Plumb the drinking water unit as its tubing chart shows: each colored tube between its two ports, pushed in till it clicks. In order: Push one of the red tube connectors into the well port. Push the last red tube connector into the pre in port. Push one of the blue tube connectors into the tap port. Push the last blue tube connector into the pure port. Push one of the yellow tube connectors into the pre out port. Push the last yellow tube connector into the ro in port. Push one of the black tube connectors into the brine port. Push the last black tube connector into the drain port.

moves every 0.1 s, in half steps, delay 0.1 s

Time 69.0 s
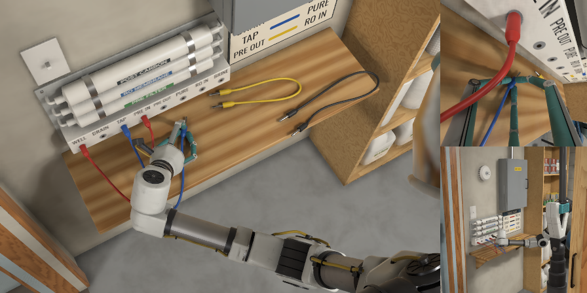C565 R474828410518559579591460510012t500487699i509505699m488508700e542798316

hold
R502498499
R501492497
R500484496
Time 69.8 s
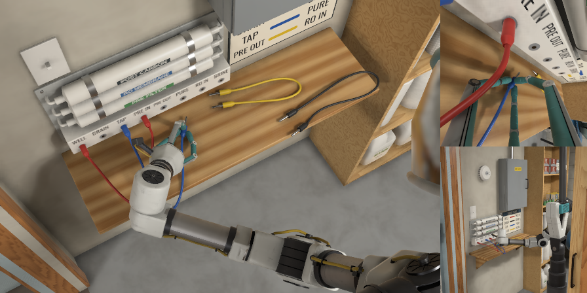C565 R474824408518559579591459510010t500487699i507504698m489508700e543798316

R493478475
hold
hold
hold
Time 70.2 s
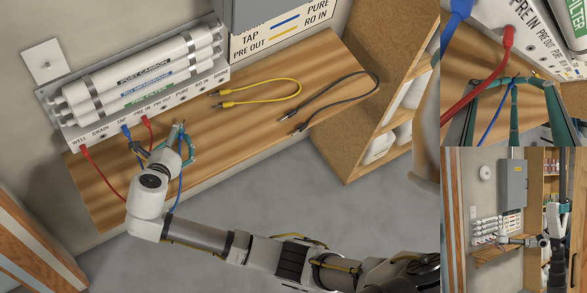C565 R473822405518559579591459510010t500487700i507504698m489508700e542798315

hold
R503496492500496500500
R505494487502490499500
R513492479502482499500
R519488474503472501500
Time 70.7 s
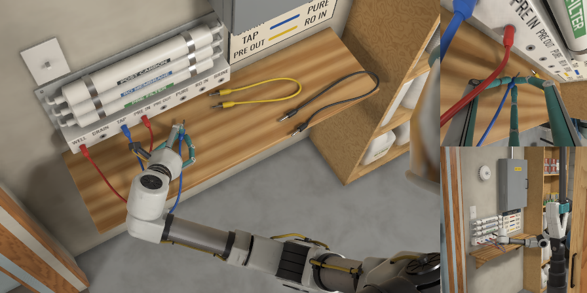C565 R473821404516559579591459511010t500487700i507504698m489508700e543799314

R527482473503464501500e595534497
R533474476503456501500
R536466486503452501500
R537462499503450501500
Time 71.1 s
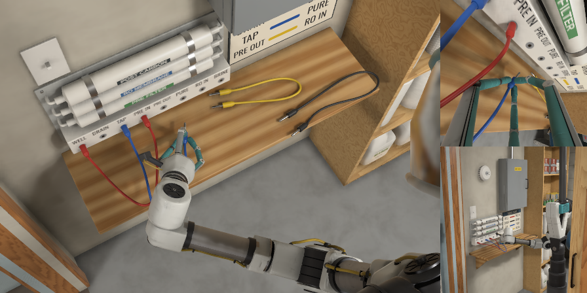C565 R476819400501558582587460527010t500487700i507504698m489508700e556804313

R535456509503450501500e618506533
R534454518503450501500e617496542
R533454520503452501500e615486547
R531454521503454501500
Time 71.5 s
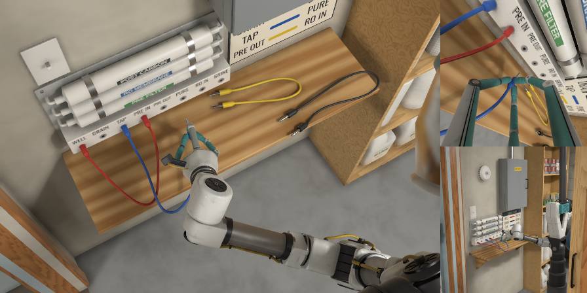C565 R480813401478557579577460550010t500487700i507504698m489508700e575806318

R526460519503460503500
R519468518503466501500
R510480513501478502500
R504488509500486500500
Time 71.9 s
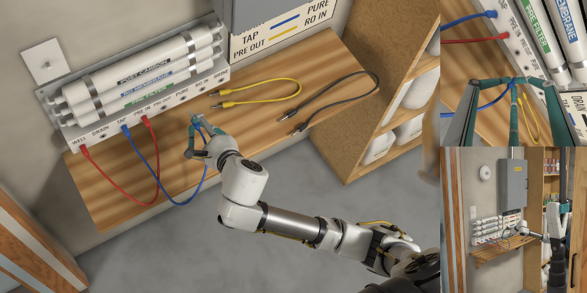C565 R484807405460555573563459566010t500487700i507504698m488508700e591802324

hold
hold
hold
hold
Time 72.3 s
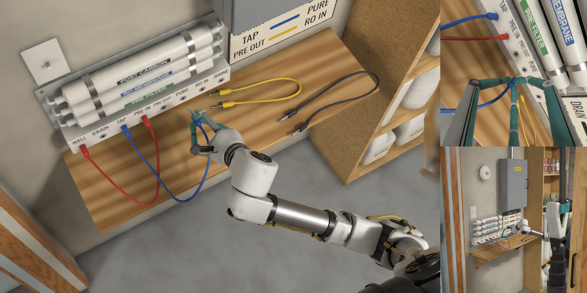C565 R484806406455555570559459570010t500487700i507504698m488508700e594801327

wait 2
R497498499
R497498503
R494496507
R493496510
R491496510
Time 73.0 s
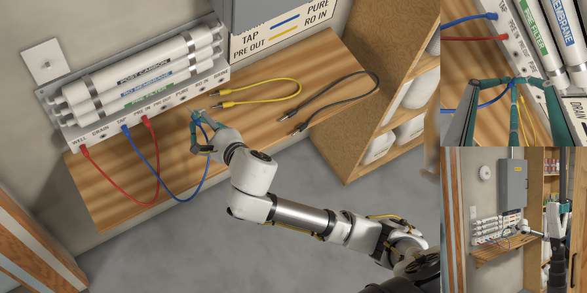C565 R484806407455555570559459570010t500487700i507504698m488508700e594801327

R491496510
R492496512i498498499m507496497
R494496511
R494496511
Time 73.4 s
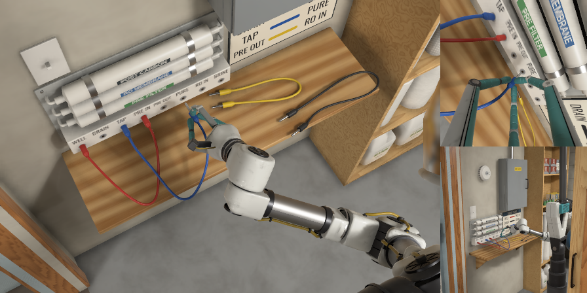C565 R482805409455555570559459570010t500487700i507504698m488508700e592800328

R493496510
R494500511
R496502511e502494510
R496504511
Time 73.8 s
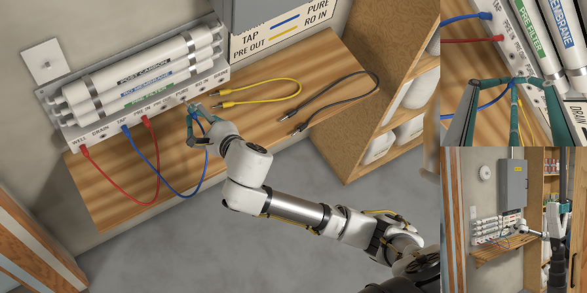C565 R481805411455555570559459570010t500487700i507503698m489508699e591800329

R495504509500502500500
R492500508497502499500
R490496507497504499500
R490492507495504498500i497499499m505495498
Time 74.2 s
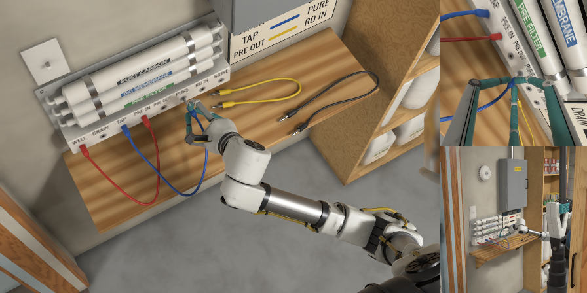C565 R481806413456556570560460569010t500487700i507503698m489508699e590799330

R490492507495506498500
R491494509
R491496509
R494496507499502498500
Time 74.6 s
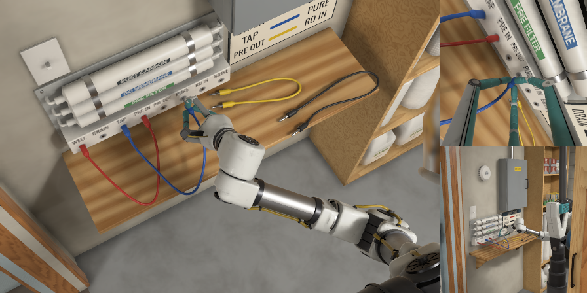C565 R479806414458558570561461569010t500487700i507504698m489508699e586799332

Rt500506498m507495498
Rt500507498m508495498
Rt500508497i497499499m509495497
Rm509494497
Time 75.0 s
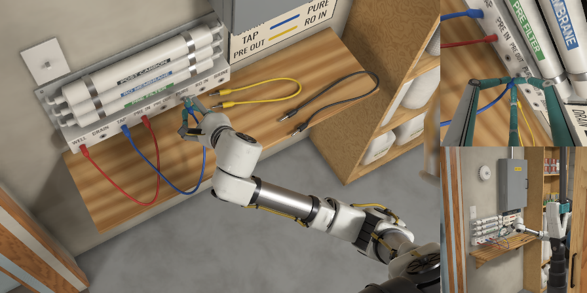C565 R479806415459559570561461569010t500487700i506503697m488507700e585799332

hold
R499498498500500500500
hold
hold
hold
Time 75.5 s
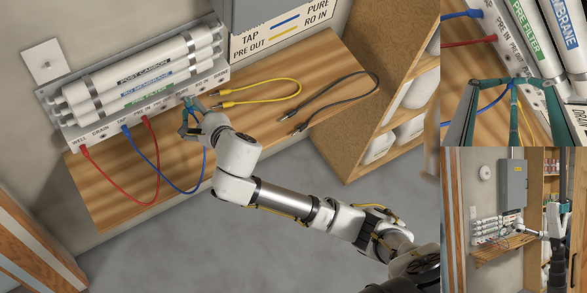C565 R479806415460559570561461569009t500488699i506504697m489508700e585799332

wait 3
R499498498
hold
R499498498499500503500t500504499i498499500m505496498
R498498501497500508500t500501500i499500500m501499500
R501496502493500518500t500499500i501500500m499500500
R503498503490500531500t500499500i502501500m499501500
R507502501489502544500t500498500i503502500m498501500
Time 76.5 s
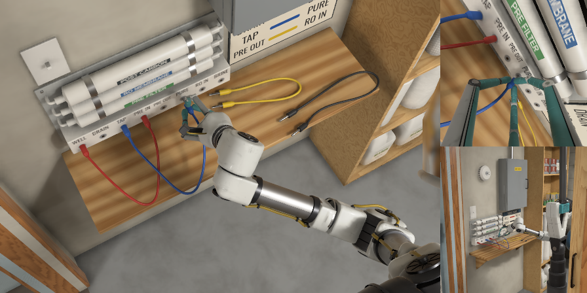C565 R479805415457558569563464569011t500486700i506503697m488508700e585799331

R513508494494506555500t500497500i503502500m498501500
R515512485503510560500t500497500i503502500m497501500
R516514473514514557500i504502501
R516516467523516547500i505503502e498548348
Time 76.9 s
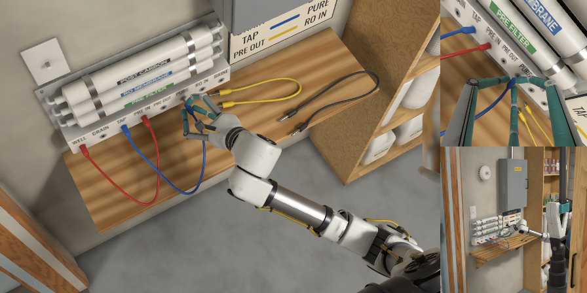C565 R479806415444548568571486569018t500483700i509506697m485510700e591804321

R514516468529518535500m500499500e471542345
R508514474529516522500i503502501e451530360
R503510481524512514500e449518394
Rt500505500i496498500m505497499e458510431
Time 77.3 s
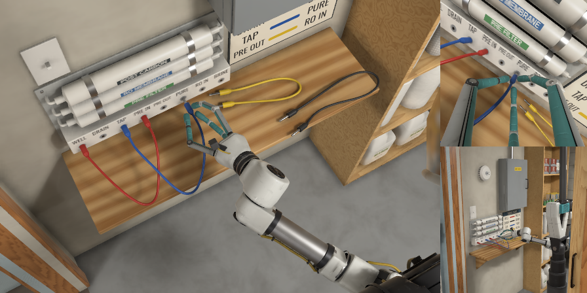C565 R482807412442526578579495561022t500483700i514508699m484509700e589811298

R498502495508504503500e474504466
R497500499t500505500m505497500
R498500501t500504500i496497500m504498500
R498498501t500503499i497498499m503498499
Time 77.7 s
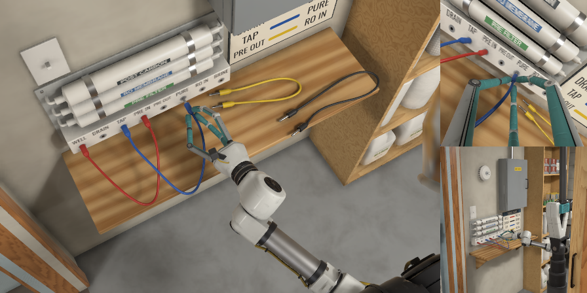C565 R482807411444519581581494558013t500488700i511507699m489507699e584812289

R496498502t500508497i490494496m509494496
R497496503t500513495i484491493m515491493
R496496506t500515494i482489492m517490492
R495496509t500517493i480488490m520488490
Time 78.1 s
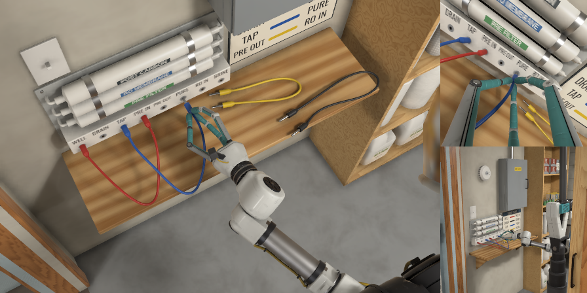C565 R482807411444519581582494558005t500491699i507505698m493504698e583812289

R492496512t500518493i479487490m521488490
R489496516
R488494516
R488496516
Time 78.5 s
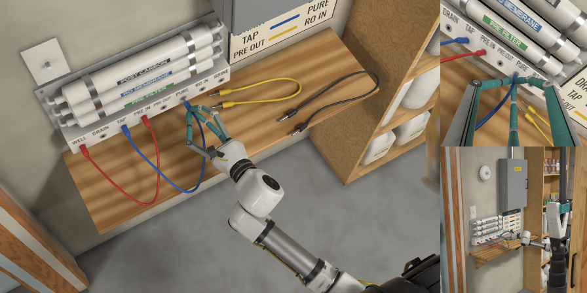C565 R481807413444519581582494558004t500491698i507505698m493504698e582812291

R487496519
R485498524
R484498527
R486498524
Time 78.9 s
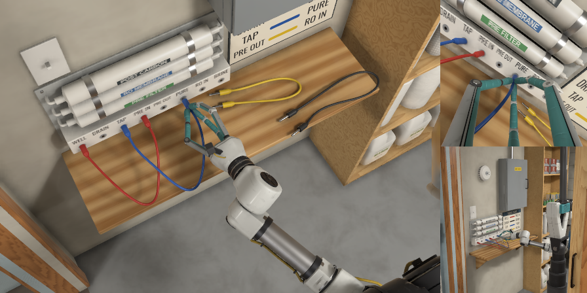C565 R480807415444519581582494558004t500491698i506505698m493504698e581812292

R488498518
R488498518
hold
R488498518
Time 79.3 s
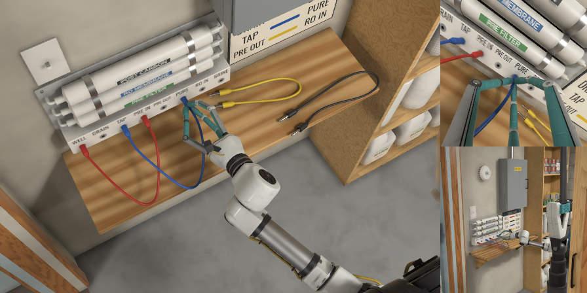C565 R479807416444519581582494558004t500491698i506505698m493504698e580812294

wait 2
R493498510t500516494i481488491m520489491e503498512
R498496501t500507497i490493496m510494496e506500504
R500494496t500496500i503501500m497501500e509500500
R501490493t500490502i510505502m491505502e511500500
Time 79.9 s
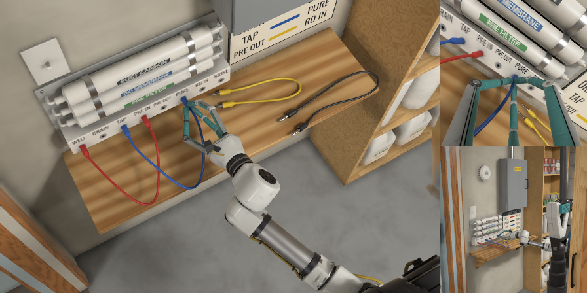C565 R479807416444519581582494558005t500491698i507504698m492504698e580812294

R504480489t500490502i511506502m490506502e518500505
R509470485502498499500
R517466488501494497500t500498500i503501500m498502500
R521468493502486495500i500499500
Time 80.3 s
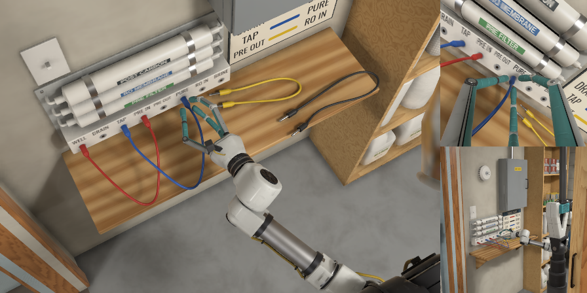C565 R480804415444519581581494558027t500480700i517510700m483510699e582812294

R528478505504478489500t500501500i499500500m501500500
R534492513506470484500
R539504520506464480500
R544512524507460477500
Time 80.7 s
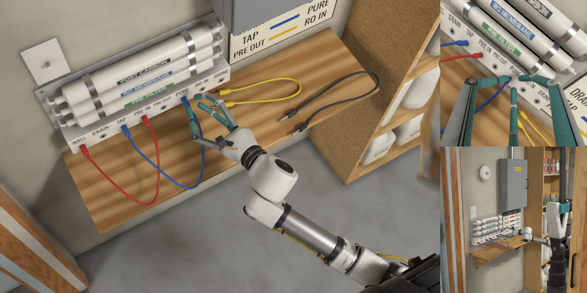C565 R484802415436520574573487567026t500481700i516510700m483510699e596809304

R547516527507458477500
R547520527506456478500
R546520530506456478500
R546520530506456478500
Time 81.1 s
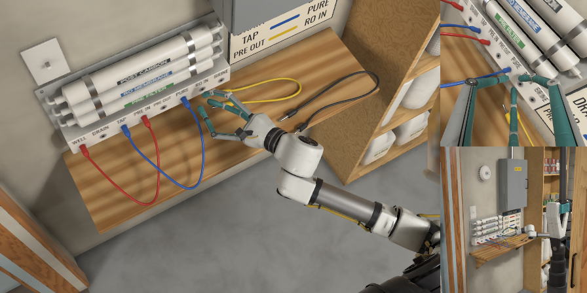C565 R490805419423526558553476581025t500481700i516510700m484510699e619795324

R546518530507456477500
R546518530507458477500
R546516530506462478500
R543514527504466481500
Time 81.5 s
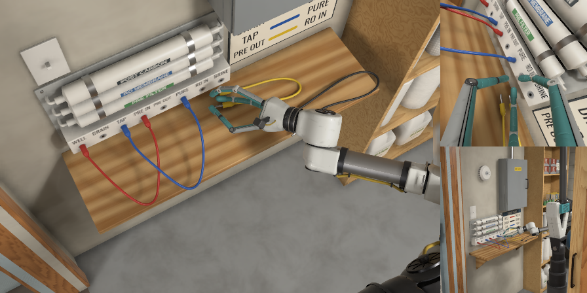C565 R496809422415534540529467590025t500481700i516510700m484510699e632771343

R543514527504468481500e500356583
R541514528504466481500e483368575
R543514527506464480500
R543516527506460478500
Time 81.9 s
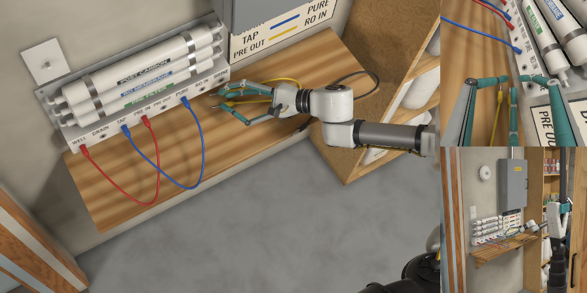C565 R502812426413542525509462592025t500481700i516510700m484510699e634749357

R543518527507458477500
R538518527507458475500
R535520524506462478500
R526518519504468481500
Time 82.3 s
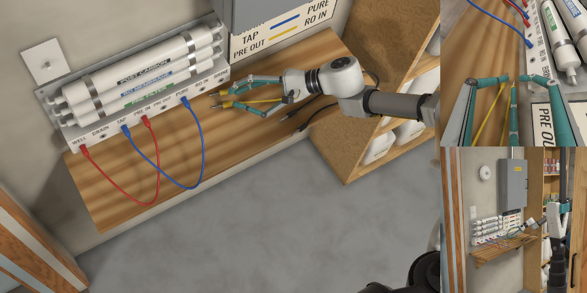C565 R509816430414551508484459590025t500481700i516510700m484510699e627735365

R517516514504474485500
R506510508
R500506504501490493500
hold
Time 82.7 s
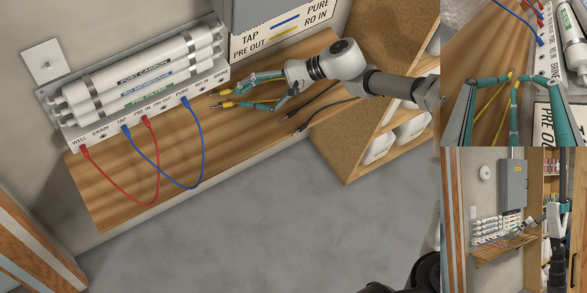C565 R512819432418557498469459586025t500481700i516510700m484510699e620733370

hold
hold
hold
R492502497500498500500
R484506494500496500500
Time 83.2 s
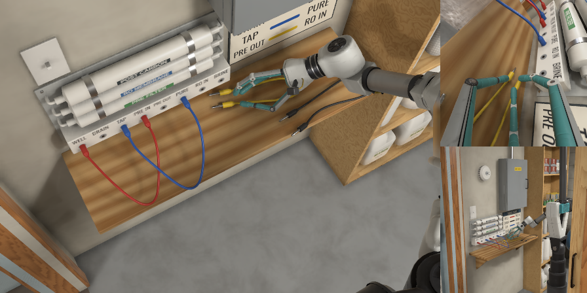C565 R512820432419559496467460585025t500481700i516510700m484510699e618732371

R471516493500492500500
R462522493500490500500
R462528493
R469528494500494500500
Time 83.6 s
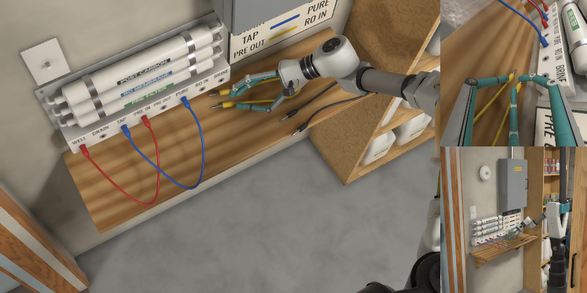C565 R508822432419559493464460584025t500481700i516510700m484510699e614734372

R478522494
R487516495
R492508497
R497504497502500499500t500503500i498498500m502498500
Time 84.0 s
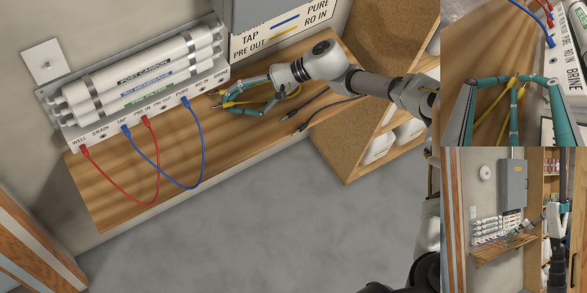C565 R504827431419558491462460583025t500481700i516510700m484510699e608738373

R498504496t500505500i496497500m504497500
R499506498t500505500i496497500
Rt500505500i495497500m504497500
Rt500501500i499499500m501499500
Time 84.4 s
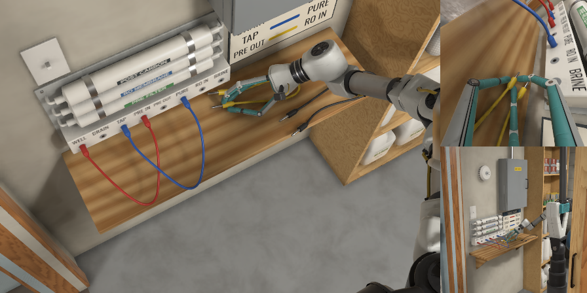C565 R504827431419559491462460583017t500486699i513507700m487509699e608739373

R498504496t500505499i494496498m507495498
Rt500509497i489494496m512491496
hold
hold
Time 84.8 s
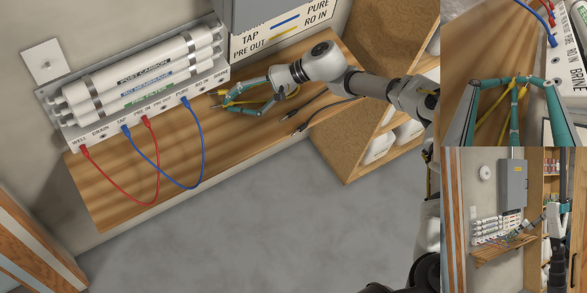C565 R504828431419559491462459583011t500489699i508504699m488509700e608739373

R499498498
R500494496
R500486496
R503476492t500507498i493497497m509492496
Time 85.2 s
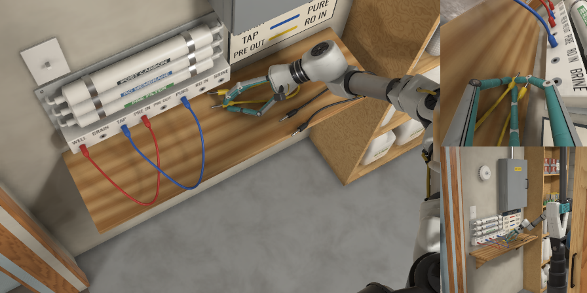C565 R504828431419559491462459583010t500489699i508504699m489509700e608739373

R506468484t500506498i496498498m508493496
R510466478
R510470478m508493497
R508478483
